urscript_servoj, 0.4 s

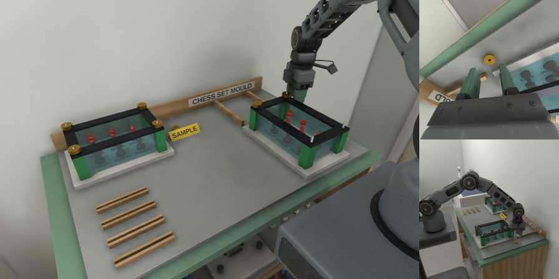R joints 26 54 76 0 50 85, 560 -244 85, 0 0 -100, -93 36 0, 40. Torso joints 523. Base. Camera 11 418 495, 70 -41 -58, -52 -85 -1
servoj([0.4550, 0.9430, 1.3263, 0.0035, 0.8690, 1.4801])
rq_move(147)
set_torso([0.523])
set_base([0.000, 0.000, 0.0000])

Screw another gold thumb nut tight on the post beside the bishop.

servoj([0.4548, 0.9649, 1.3248, 0.0083, 0.8439, 1.4780])
set_base([0.000, 0.000, -0.0003])
